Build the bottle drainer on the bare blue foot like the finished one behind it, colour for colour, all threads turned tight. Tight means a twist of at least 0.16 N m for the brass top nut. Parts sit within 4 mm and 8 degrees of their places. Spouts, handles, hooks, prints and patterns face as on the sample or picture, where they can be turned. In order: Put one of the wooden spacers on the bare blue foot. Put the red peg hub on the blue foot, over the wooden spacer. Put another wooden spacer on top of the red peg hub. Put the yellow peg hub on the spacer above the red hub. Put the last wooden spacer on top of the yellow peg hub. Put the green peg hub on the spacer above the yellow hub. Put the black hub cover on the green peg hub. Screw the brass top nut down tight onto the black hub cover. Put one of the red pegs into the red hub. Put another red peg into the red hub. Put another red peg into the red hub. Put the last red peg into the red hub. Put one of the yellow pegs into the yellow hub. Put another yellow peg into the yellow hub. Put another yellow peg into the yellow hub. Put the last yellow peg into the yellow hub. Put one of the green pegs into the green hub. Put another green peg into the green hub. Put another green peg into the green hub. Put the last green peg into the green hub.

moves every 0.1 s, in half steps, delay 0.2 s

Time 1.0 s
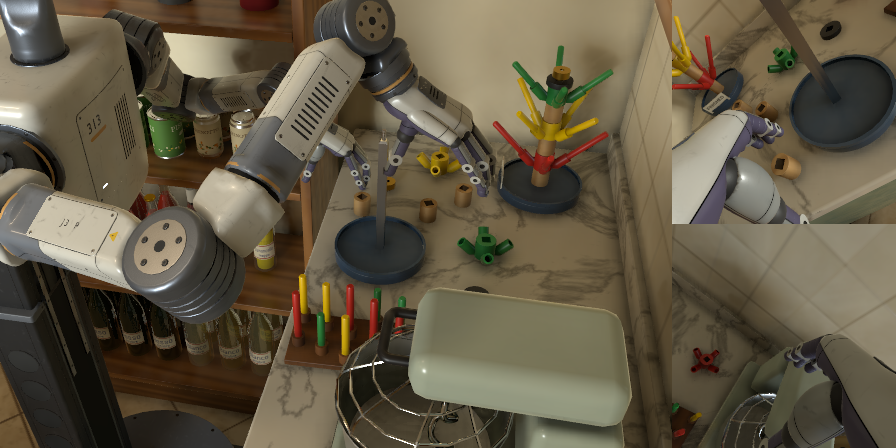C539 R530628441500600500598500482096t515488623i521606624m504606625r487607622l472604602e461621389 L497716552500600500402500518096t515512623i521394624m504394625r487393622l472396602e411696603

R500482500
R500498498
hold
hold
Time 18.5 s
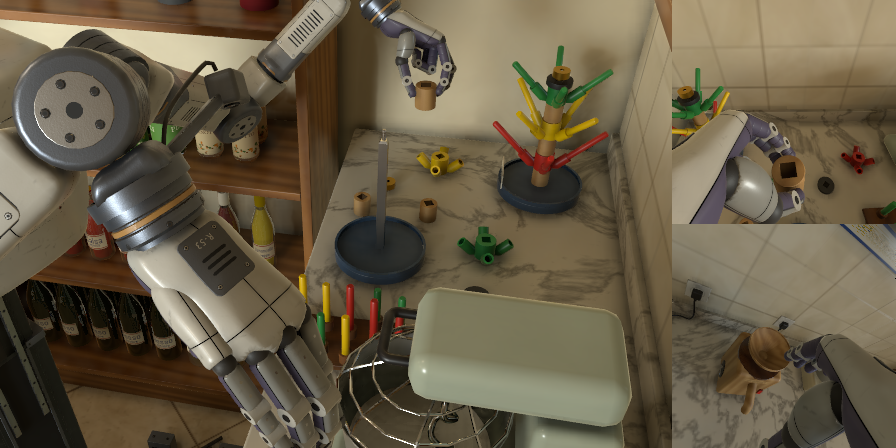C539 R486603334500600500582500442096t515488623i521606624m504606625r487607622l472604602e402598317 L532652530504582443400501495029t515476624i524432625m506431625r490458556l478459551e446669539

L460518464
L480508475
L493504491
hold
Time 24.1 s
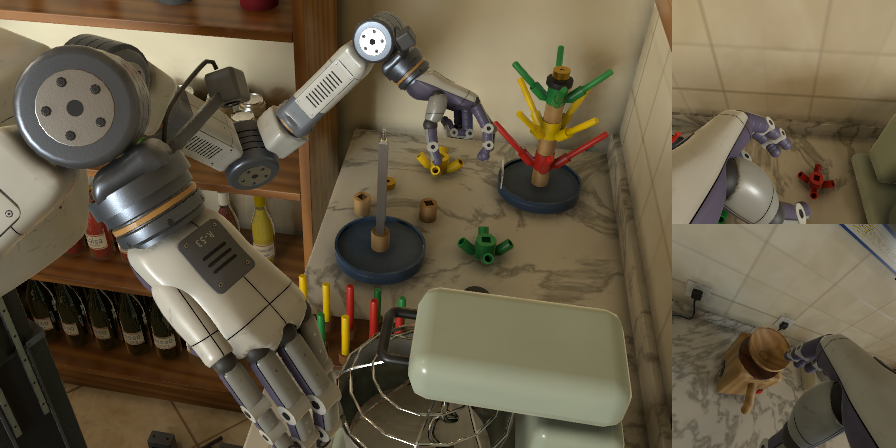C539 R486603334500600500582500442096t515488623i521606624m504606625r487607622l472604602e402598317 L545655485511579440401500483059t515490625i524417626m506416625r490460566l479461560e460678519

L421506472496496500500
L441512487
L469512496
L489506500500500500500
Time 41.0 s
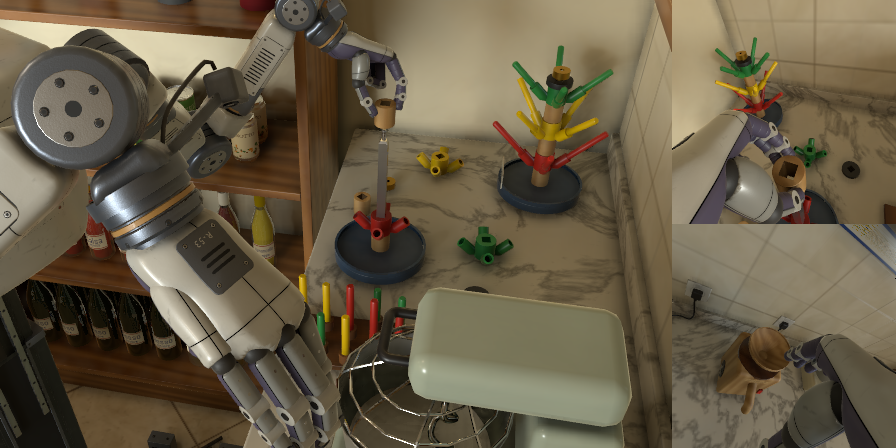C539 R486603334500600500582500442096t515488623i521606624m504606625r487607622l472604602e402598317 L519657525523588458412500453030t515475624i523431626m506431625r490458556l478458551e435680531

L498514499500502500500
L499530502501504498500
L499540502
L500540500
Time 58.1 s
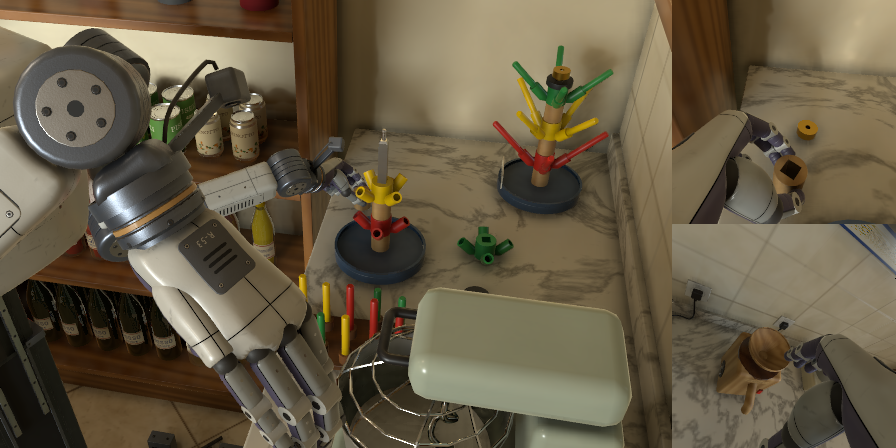C539 R486603334500600500582500442096t515488623i521606624m504606625r487607622l472604602e402598317 L510726559568573502502500400031t515477624i524432625m507431625r490460560l479460554e403698498

L507402477500534500500t501487498i499506499m499507498l500499498e467460582
L509404473500538500500t501487497e468452589
L509404473498540499500r499499499l500499499
L509406471498540499500l500499499
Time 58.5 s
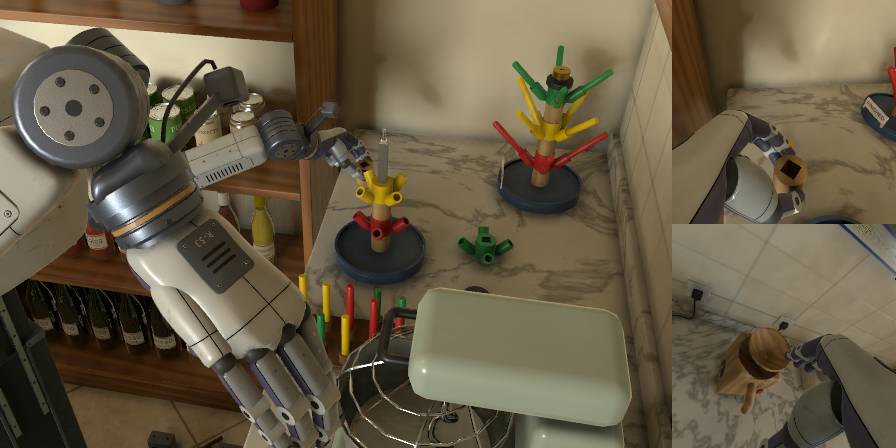C539 R486603334500600500582500442096t515488623i521606624m504606625r487607622l472604602e402598317 L511705554566574487480500402030t515476624i524432625m506431625r490459557l478459552e396690514

L509404473500540500500
L509404471500540500500r500499499
L509404473500538500500
L511406474498538499500e507430572
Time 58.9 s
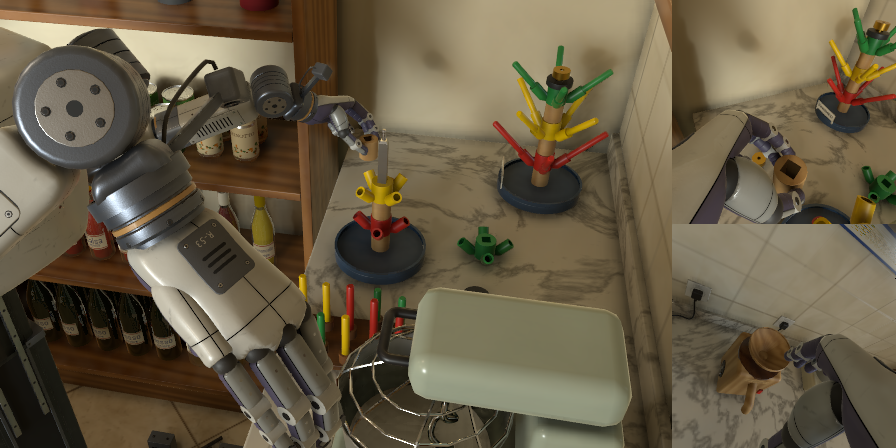C539 R486603334500600500582500442096t515488623i521606624m504606625r487607622l472604602e402598317 L513686547560574469454500411030t515476624i524432625m506431625r490458556l478458551e394678531

L511404472498538499500e523448555
L512404470498538499500e538468539
L512412466500536500500
L517434448500530500500
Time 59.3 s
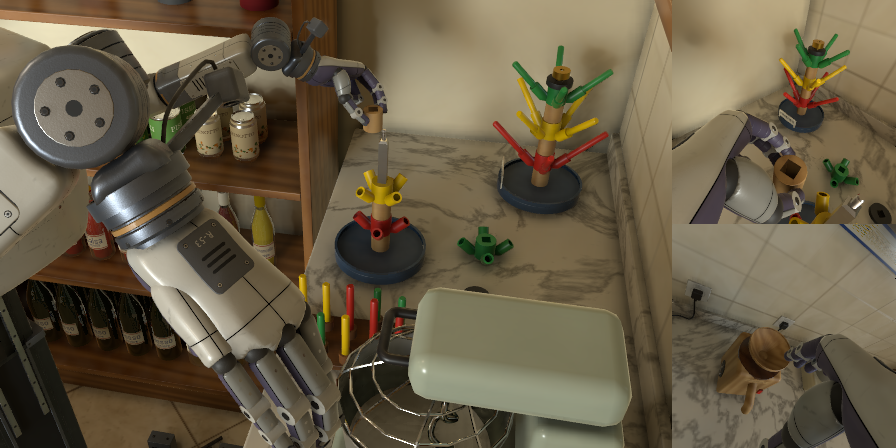C539 R486603334500600500582500442096t515488623i521606624m504606625r487607622l472604602e402598317 L515666541550573454432500426030t515476624i524432625m506431625r490458556l478458551e398667542

L519462432500522500500
L516488433
L512502449
L505506472
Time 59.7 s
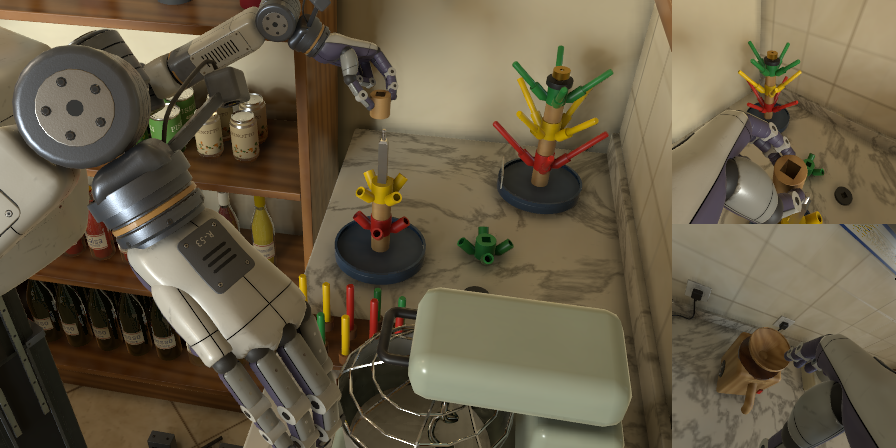C539 R486603334500600500582500442096t515488623i521606624m504606625r487607622l472604602e402598317 L518657529541574447421500439030t515476624i524432625m506431625r490458556l478458551e406663547

L502502490498500499500
hold
hold
hold
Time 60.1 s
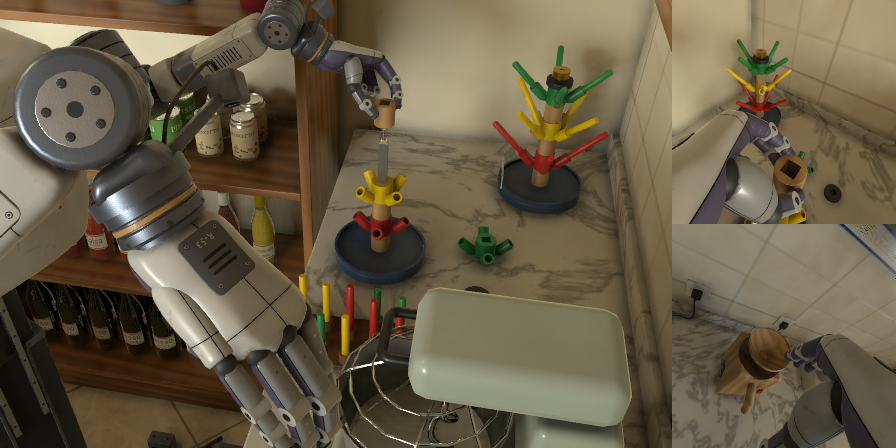C539 R486603334500600500582500442096t515488623i521606624m504606625r487607622l472604602e402598317 L519658525542573446421500439030t515476624i524432625m506431625r490458556l478458551e407664547

hold
L500514500504498500500
L500526500506498500500
L500532500
L500534500
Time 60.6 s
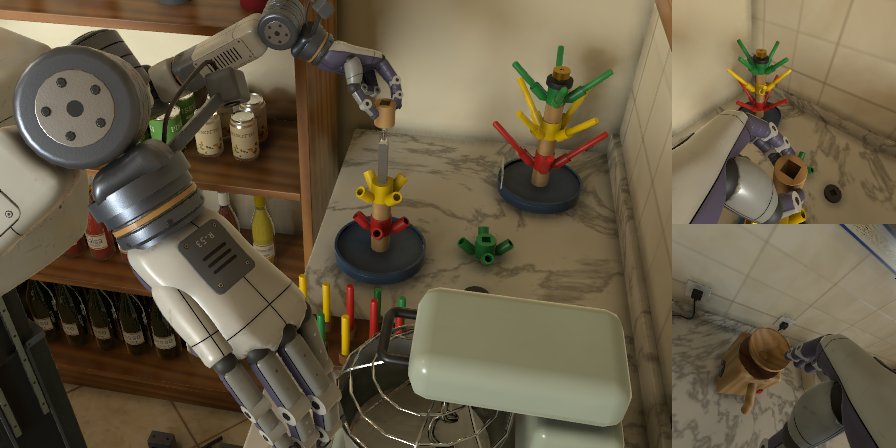C539 R486603334500600500582500442096t515488623i521606624m504606625r487607622l472604602e402598317 L519660525542574448422501438030t515476624i524432625m506431625r490458556l478458551e406665546

L500536500
L500536500
L500540500
L500550500e482512486
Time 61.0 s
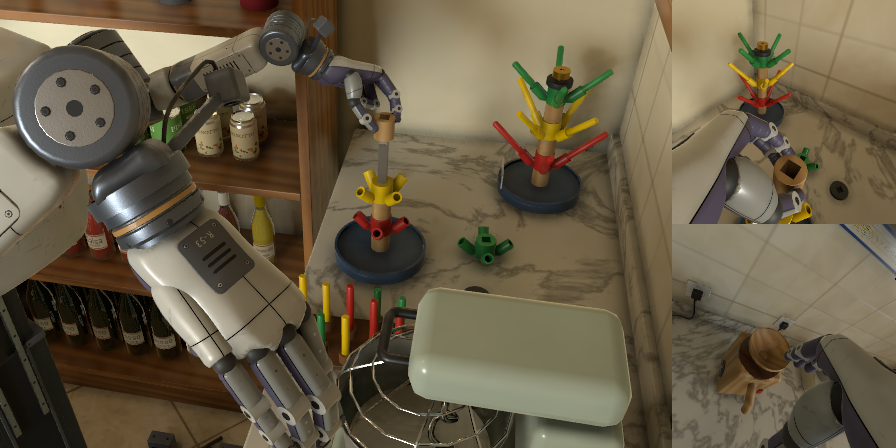C539 R486603334500600500582500442096t515488623i521606624m504606625r487607622l472604602e402598317 L519667525542575448422501438030t515476624i524432625m506431625r490458556l478458551e404667544

L500564500e479516483
L500572500
L500564500
L500550500
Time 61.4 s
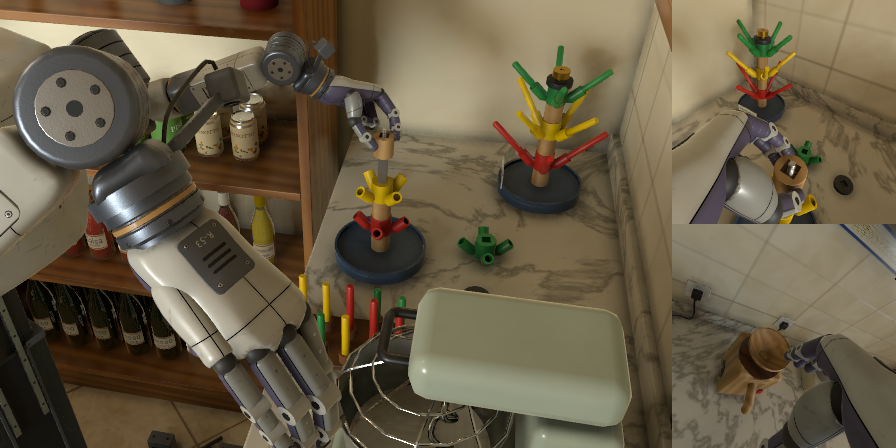C539 R486603334500600500582500442096t515488623i521606624m504606625r487607622l472604602e402598317 L519678525542575448422501438030t515476624i524432625m506431625r490458556l478458551e400671540

L500536500
L499526502
hold
L500504500
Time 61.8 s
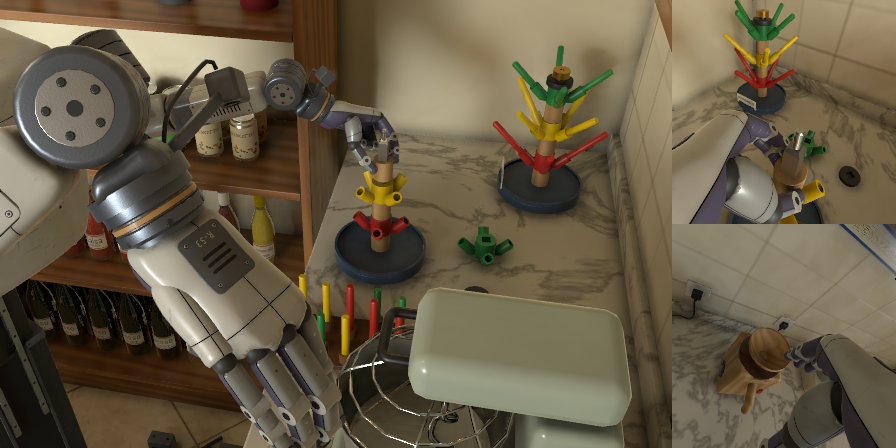C539 R486603334500600500582500442096t515488623i521606624m504606625r487607622l472604602e402598317 L519688525542575448422501438030t515476624i524432625m506431625r490458556l478458551e398674537

hold
hold
L499500502t500494499i499503499m500504499
L497496503t500501500i500501500m500501500
L491484511t500502500i500498500m500498500
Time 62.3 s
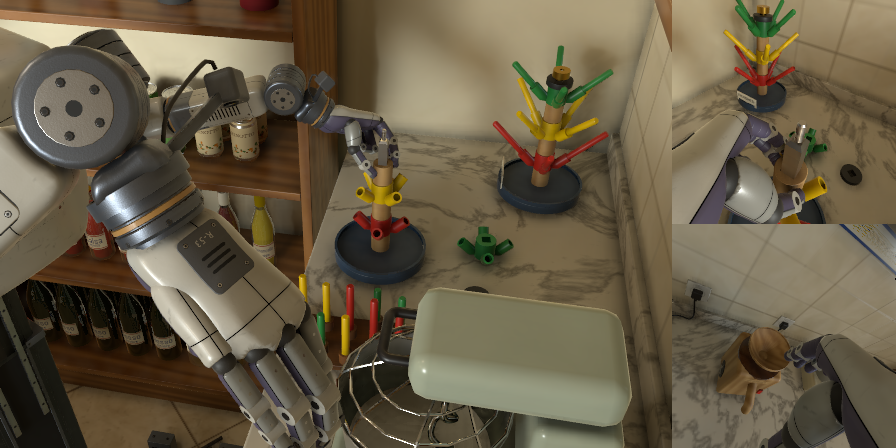C539 R486603334500600500582500442096t515488623i521606624m504606625r487607622l472604602e402598317 L519688525542575448422501438030t516477624i524431625m506431625r490458556l478458551e398674537

L485466520500498500500t500504500i500496500m500496500
L490438524500490500500t500510500i500488500m500489500r500501502l500501501
L506418517500482500500t500511500i500486500m500487500r500503503l501503503
L533410503500474500500i500490500r500501506l501502505e563490526
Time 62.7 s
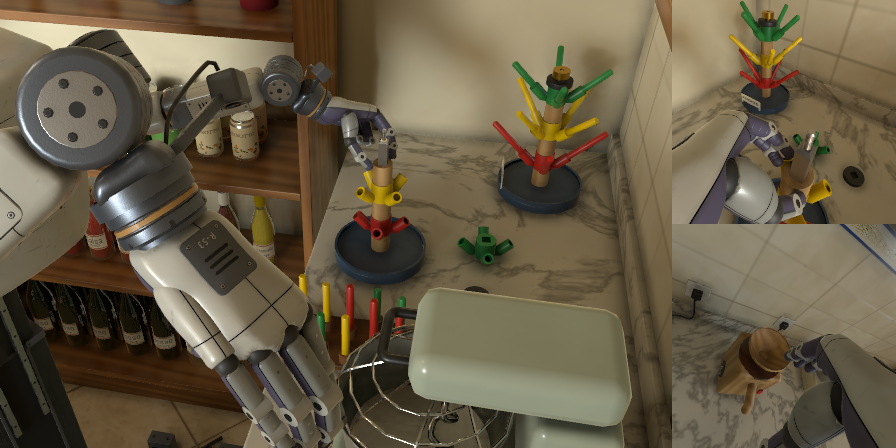C539 R486603334500600500582500442096t515488623i521606624m504606625r487607622l472604602e402598317 L517682528543575450423501436041t516482624i524426626m506426625r490458556l478458551e397671539

L555410488499466502500r500501504e596490530
L564416481499462502500r500500503l500500502e616484528
L564422481500460500500r500500502l500500502e624476524
L561442484500460500500r500500502e615468519
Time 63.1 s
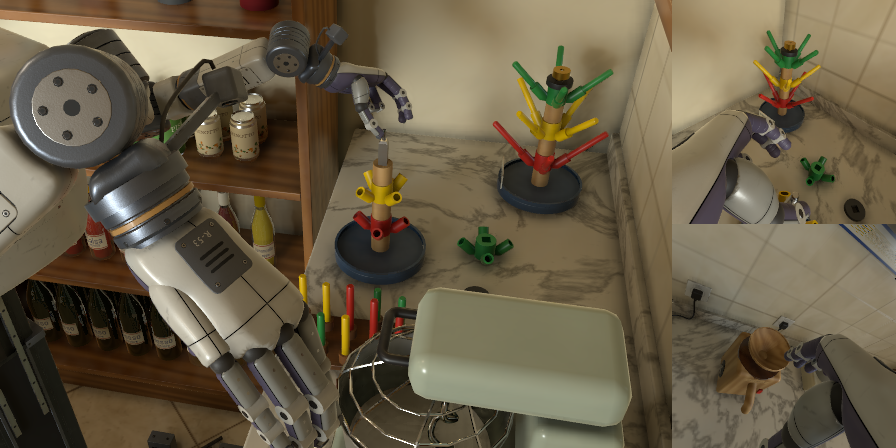C539 R486603334500600500582500442096t515488623i521606624m504606625r487607622l472604602e402598317 L526664528553575460439500420059t516490624i524416626m506417625r490460562l479461556e414669544

L555464486499460502500r500500502e604464514
L551490486499460502500r500500502l501500502e590464506
L547516485500462500500r500500502e575468502
L545546486500462500500r500500502
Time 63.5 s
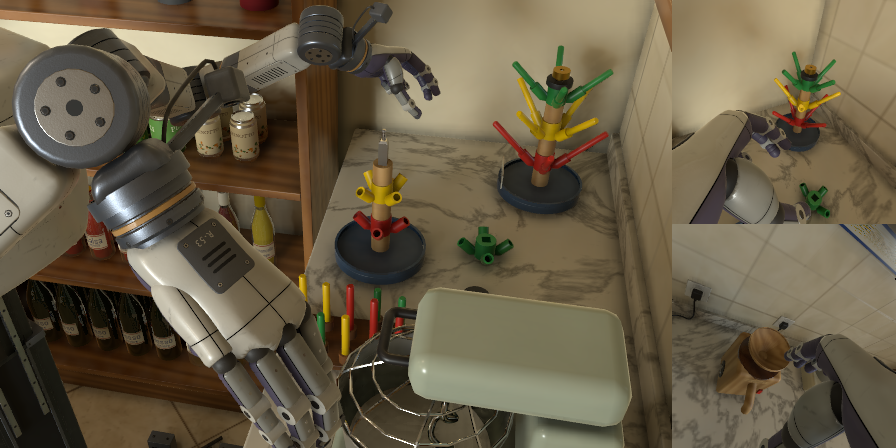C539 R486603334500600500582500442096t515488623i521606624m504606625r487607622l472604602e402598317 L538655525561575476464500407059t516490624i524416626m506417625r490460564l478461558e436662547

L540570486499462502500l500500501
L536590486499460502500
L535602488499460502500i500501500e554494479
L535608488500462500500e556504469
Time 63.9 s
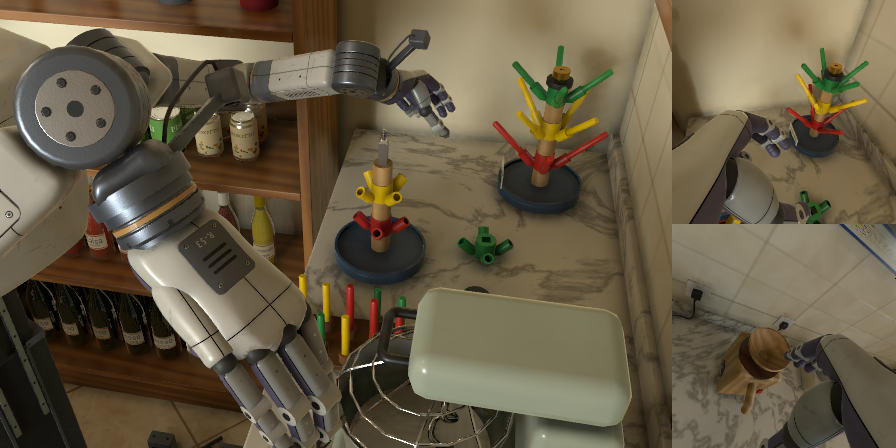C539 R486603334500600500582500442096t515488623i521606624m504606625r487607622l472604602e402598317 L546668523565576494491500400059t516490624i524416626m506417625r490460566l479461559e448659545

L533606488499462502500e557520456
L533610488499462502500
L535608488499462502500
L534612486499462502500
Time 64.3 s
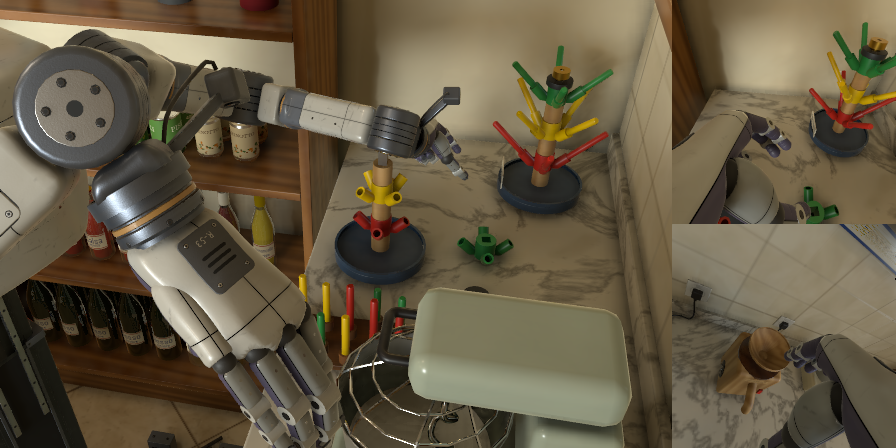C539 R486603334500600500582500442096t515488623i521606624m504606625r487607622l472604602e402598317 L554690522564576512519500402059t516490624i524417626m506417625r490460566l479461559e460663536

L534606486499462502500
L533604488499464502500e548536399
L532598489500466500500e550522399
L525578491500472500500
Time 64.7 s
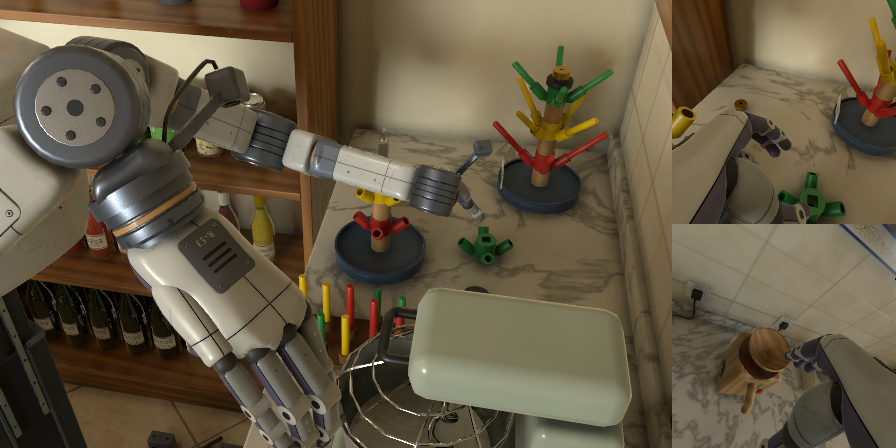C539 R486603334500600500582500442096t515488623i521606624m504606625r487607622l472604602e402598317 L561712520558577529545500410058t516490624i524417626m506417625r490460566l479461559e469673516

L516556492499480502500
L508530497
hold
hold
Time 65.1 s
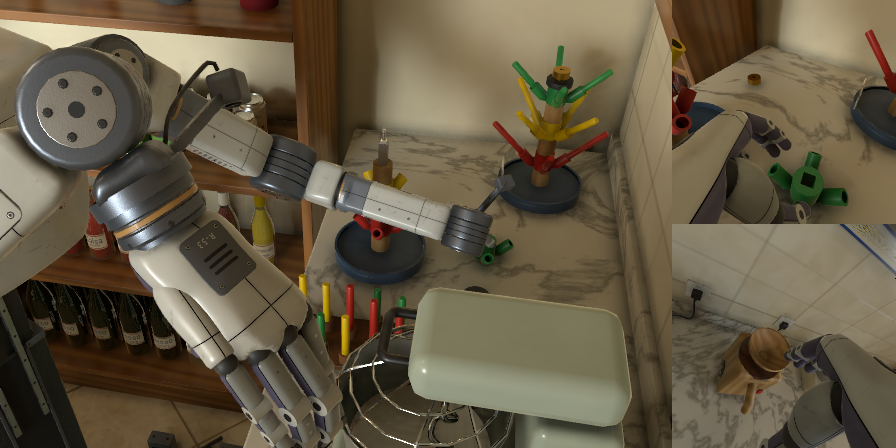C539 R486603334500600500582500442096t515488623i521606624m504606625r487607622l472604602e402598317 L565724519552577537557500418058t516490624i524417626m506417625r490460566l479461559e477674502

L499500502
hold
L502504501t499494500i500505500m501505500
L512518507
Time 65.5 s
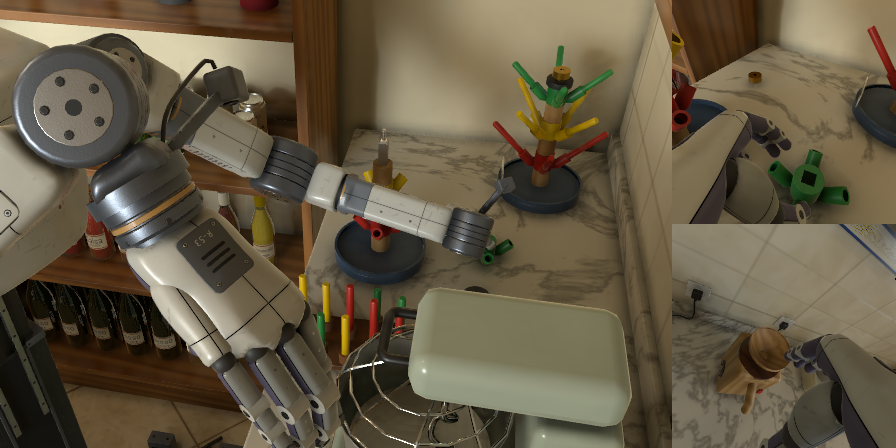C539 R486603334500600500582500442096t515488623i521606624m504606625r487607622l472604602e402598317 L564724519552577537557500418058t516490624i524417626m506417625r490460566l479461559e476674502

L522532515i500505500m500505500
L525538519500498500500t500497500i500502500m500502500
L524534516t501492499i500504499m500504499r500500498l500500498
L518524509t500498500i500502500m500502500r500500499l501500500
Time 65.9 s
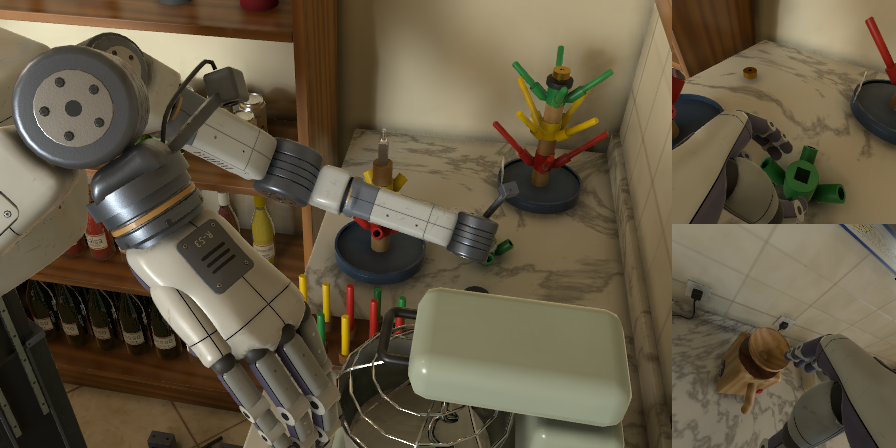C539 R486603334500600500582500442096t515488623i521606624m504606625r487607622l472604602e402598317 L568730522552577537558500418047t515484624i524422626m506422625r490460566l479461559e480673497

L509512506t500501500i500499500m500500501r500500501l500500501
Lm500499501r500500501
Lm500499500
hold
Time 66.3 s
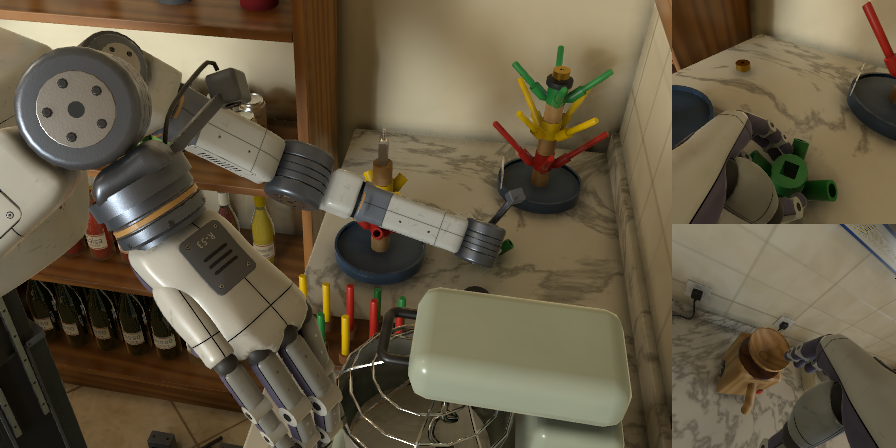C539 R486603334500600500582500442096t515488623i521606624m504606625r487607622l472604602e402598317 L570733523552577537558500419045t515483624i524423625m506423626r490460566l478461560e483670492

hold
Lt500495500i500505500m500505500
hold
Li500505500m500505500
Lt500496500i500505500m500505500
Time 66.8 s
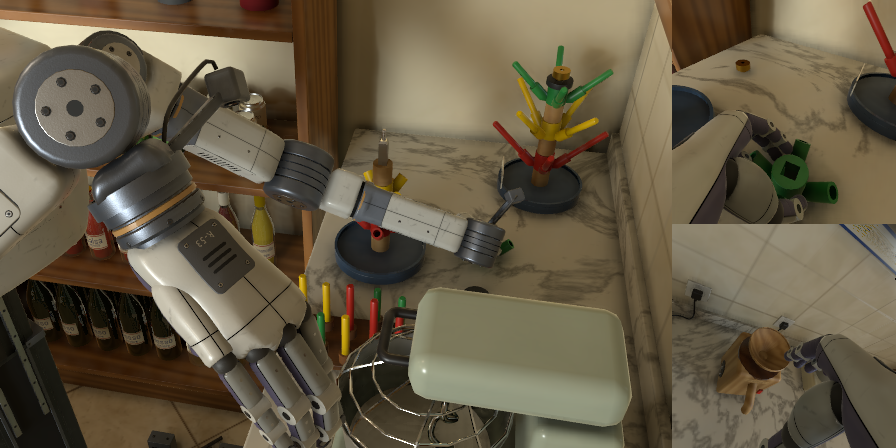C539 R486603334500600500582500442096t515488623i521606624m504606625r487607622l472604602e402598317 L570733523552577537558500418041t515481624i524425625m506425625r490460566l478461560e483670493

Lt500501500i500505500m500505500
Lt500499500i500501500m500501500
Lt501492499i500502499m500502499r500500499l501500499
Lt501484497i499504499m500504498r500500497l501500497
L500496500t501482496i499507498m500507497
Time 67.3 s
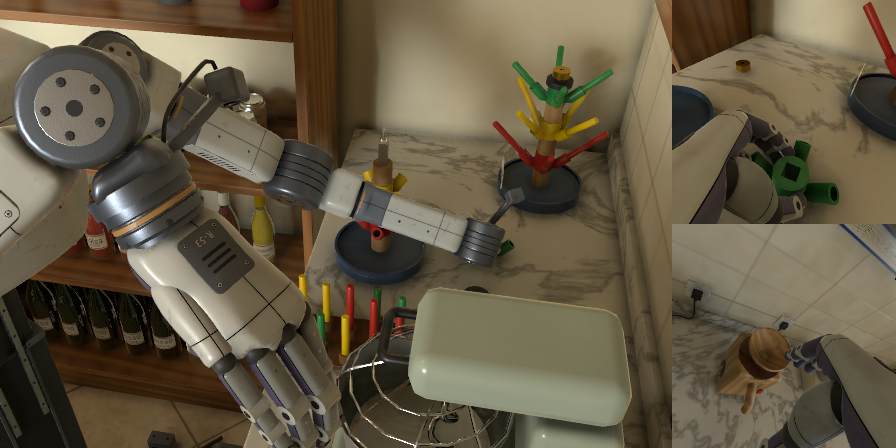C539 R486603334500600500582500442096t515488623i521606624m504606625r487607622l472604602e402598317 L570733523552577537558500418036t515480624i524429625m506429626r490460566l479461560e483670493

L500476500i499508498m499508497r500500497l501500497
L499450502500504500500t501483496i499510498m499510497r500500497l501500497
L494424504500512500500r500500497
L486406507500522500500r500500497l500500498
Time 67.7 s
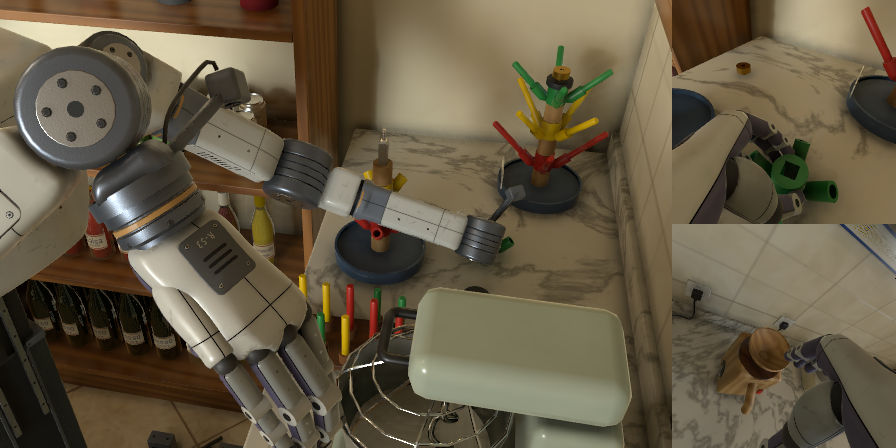C539 R486603334500600500582500442096t515488623i521606624m504606625r487607622l472604602e402598317 L570728523552577537557500418034t515478624i524429625m506429625r490460562l479461556e481671496

L480400511501532498500i499509498r500500497l500500498e451492610
L478400512501538498500e451474614
L478404511500540500500m500508497r500499498l500499498e454462609
L478402511499542502500e456450603
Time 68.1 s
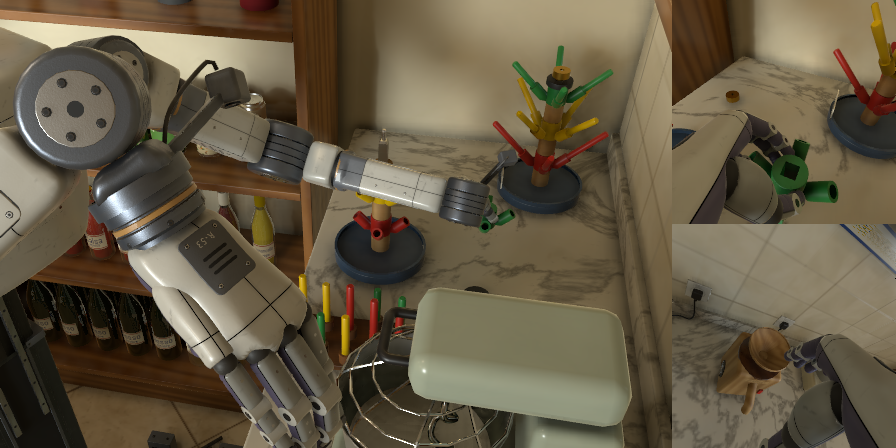C539 R486603334500600500582500442096t515488623i521606624m504606625r487607622l472604602e402598317 L567709524559576526540500408034t515478624i523429625m506430625r490460559l479461553e472670517

L478404511499542502500e455442594
L478402511500542500500r499499499l500499499e454436587
L479404509500542500500
L479404509500542500500
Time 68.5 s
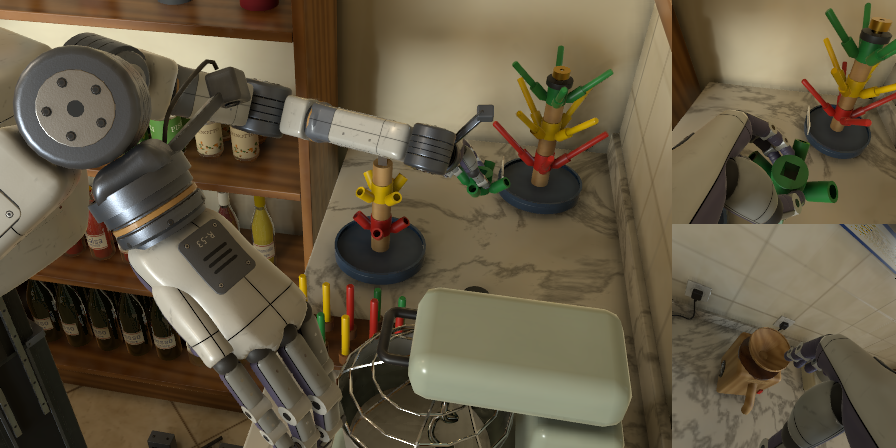C539 R486603334500600500582500442096t515488623i521606624m504606625r487607622l472604602e402598317 L563689526563577507511500401034t515478624i523429625m506430625r490459557l479460552e463659537

L478404511500542500500m500508498r500499499l500499499
L478408512500540500500
L470416516498540499500
L462426519498540499500e441516517
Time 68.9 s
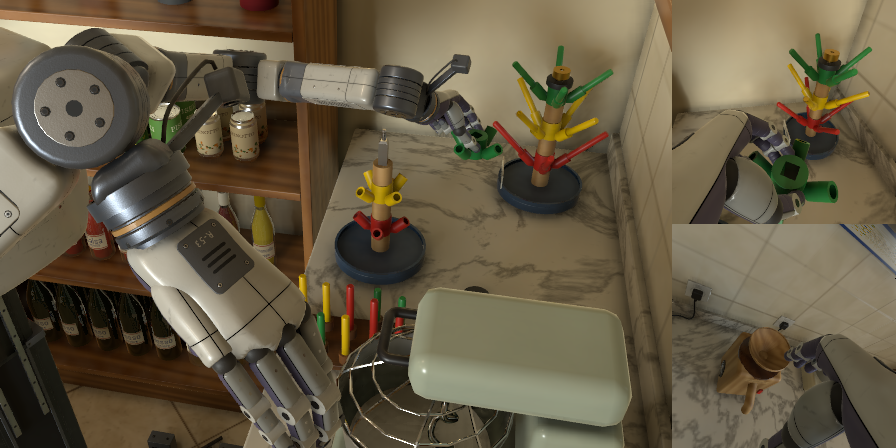C539 R486603334500600500582500442096t515488623i521606624m504606625r487607622l472604602e402598317 L558670527562577488482500402034t515478624i523429625m506430625r490458556l478458551e452654546

L452440522501540498500
L445450525501540498500
L432466529500542500500
L425478530500542500500e419526502
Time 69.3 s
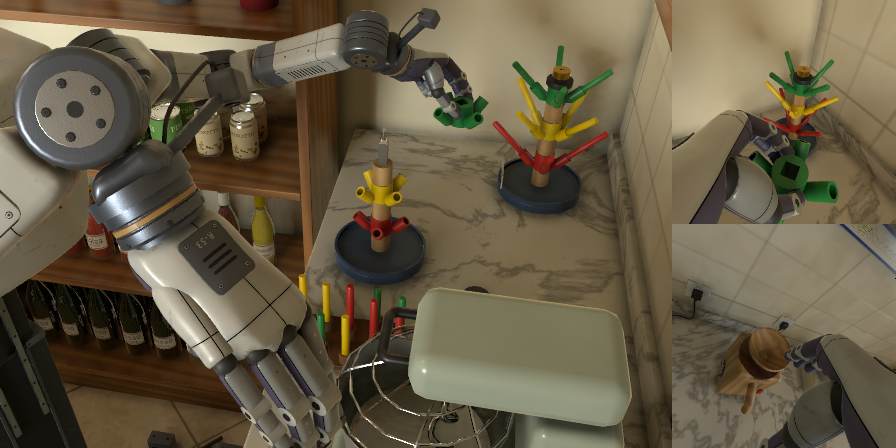C539 R486603334500600500582500442096t515488623i521606624m504606625r487607622l472604602e402598317 L549657530557577471454500411034t515478624i523429625m506430625r490458556l478458551e440658549

L416488531501540498500e412524499
L411494533501540498500
L409500532500540500500
L413500529500542500500
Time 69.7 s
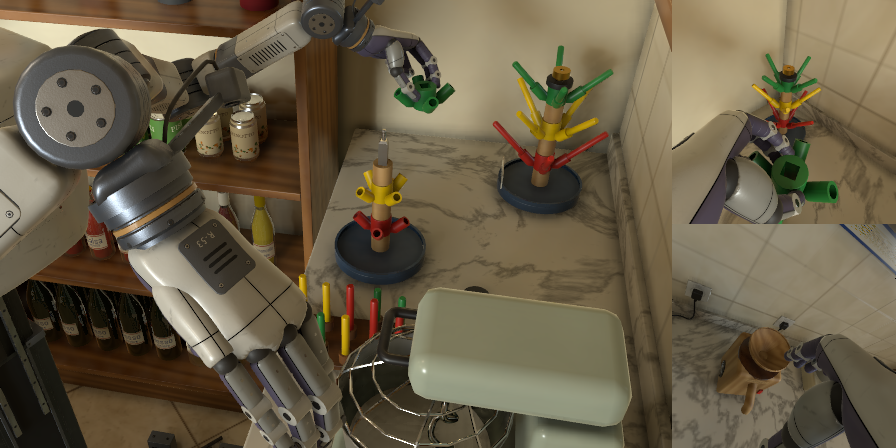C539 R486603334500600500582500442096t515488623i521606624m504606625r487607622l472604602e402598317 L531654536546577456431500428034t515478624i524429625m506430625r490458556l478458551e422663548

L420504517500542500500
L436506498500538500500
L474510463500526500500
L514512434
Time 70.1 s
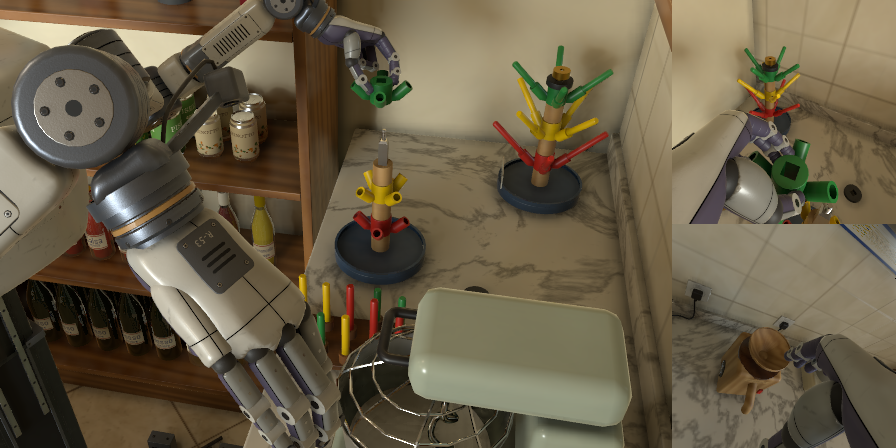C539 R486603334500600500582500442096t515488623i521606624m504606625r487607622l472604602e402598317 L514655539532577445413500450034t515478624i524429625m506430625r490458556l478458551e410666546

L531512429499504502500
L530510441
L518506466
hold
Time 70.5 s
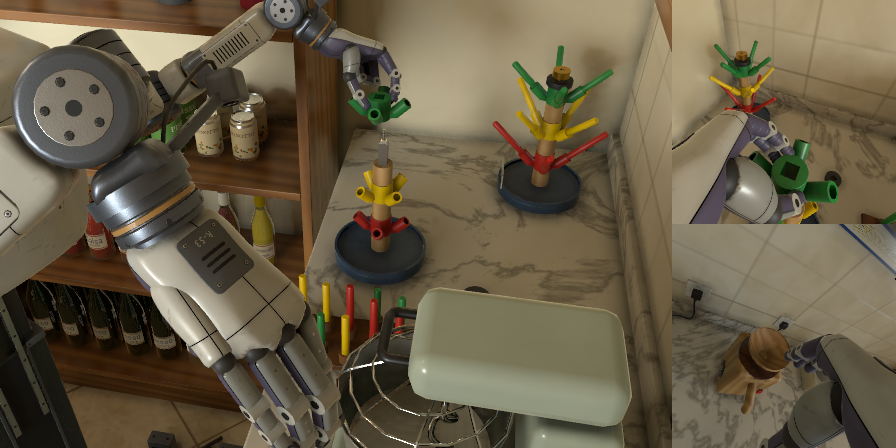C539 R486603334500600500582500442096t515488623i521606624m504606625r487607622l472604602e402598317 L518657526529577443411500455034t515478624i524429625m506430625r490458556l478458551e413667546

hold
hold
L500512500502498501500
L500524500504496502500
